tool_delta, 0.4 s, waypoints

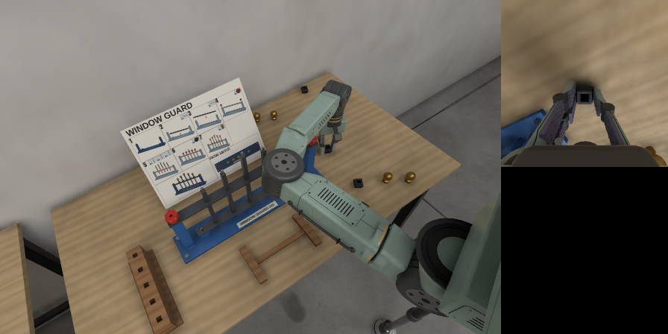R 205 849 716, 0 100 0, 100 0 8, 28. Base. Camera 874, -8 80 60, 100 9 0

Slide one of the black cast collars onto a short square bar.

R495484450500500497472 B500500500
